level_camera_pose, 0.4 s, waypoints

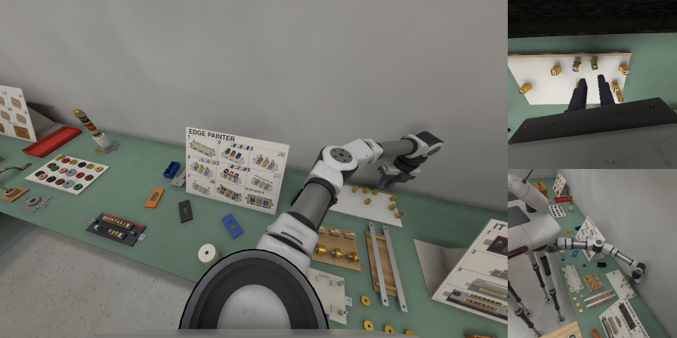R 541 577 413, 0 100 -1, 100 0 -8, 21. Base. Head 0 49. Camera 668, 0 75 66, 100 0 0
R635644353500600499600500492021 B500500500 E500500

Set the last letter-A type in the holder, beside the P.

R637657357500600500600500492021
